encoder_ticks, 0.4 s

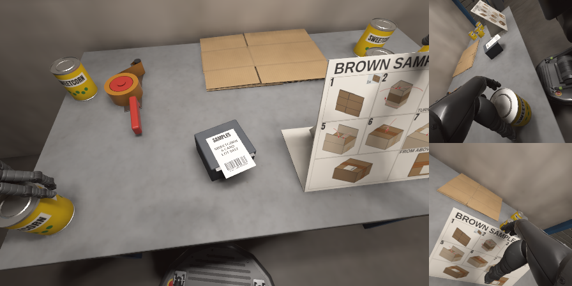R joints 117 71 -65 117 -93 98 -136, 441 -316 298, 0 0 -100, 100 0 0, 96, tips 15 -12 123, 21 106 124, 4 106 125, -13 107 122, -28 104 102. L joints 96 127 -81 131 125 -71 -58, 226 397 112, -1 1 -100, -52 85 1, 96, tips 15 12 123, 24 -105 124, 6 -106 125, -10 -40 66, -21 -39 59. Torso joints 169. Base. Head 5 47. Camera 159 7 475, 54 6 -84, 9 -100 -2
3378,2853,1313,3377,987,3166,506,96,15,-12,123,21,106,124,4,106,125,-13,107,122,-28,104,102,3144,3488,1121,3542,3475,1235,1388,96,15,12,123,24,-105,124,6,-106,125,-10,-40,66,-21,-39,59,169,0,0,2048,2106,2582

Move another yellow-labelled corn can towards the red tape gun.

3379,2853,1313,3377,987,3166,506,96,15,-12,123,21,106,124,4,106,125,-13,107,122,-28,104,102,3141,3490,1099,3547,3463,1254,1379,96,15,12,123,24,-106,124,6,-106,125,-10,-40,66,-21,-39,59,169,0,0,2048,2105,2582
